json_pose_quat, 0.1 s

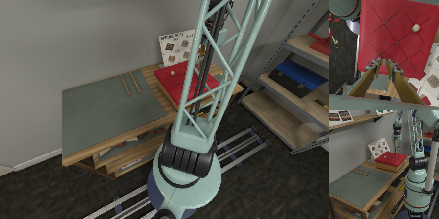R 175 -551 199, -1 -2 -100, 87 -49 0, 25. Base. Head -58 54. Camera 19 148 687, 31 -50 -81, -85 -53 0
{"arm": {"position": [0.175, -0.551, 0.199], "rotation": [0.008, 0.863, 0.506, -0.010], "gripper": 0.025}, "base": [0.000, 0.000, 0.000], "head": [-1.012, 0.944]}

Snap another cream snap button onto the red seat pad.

{"arm": {"position": [0.195, -0.499, 0.207], "rotation": [0.000, 0.862, 0.506, -0.001], "gripper": 0.015}}
